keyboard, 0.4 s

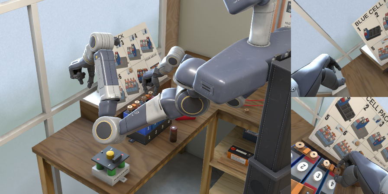R 33 939 1577, 0 100 0, -80 0 60, 13, tips 14 26 124, 19 64 126, 7 45 69, -10 42 61, -21 41 56. L -223 761 1343, 0 100 0, 78 0 -62, 14, tips 15 -26 125, 15 -67 125, 6 -44 74, -10 -40 66, -22 -39 59. Base. Camera 1085, 1 52 85, 100 -1 0

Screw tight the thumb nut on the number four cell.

R> x13 thumb 0 13 -1 index 1 -12 -3
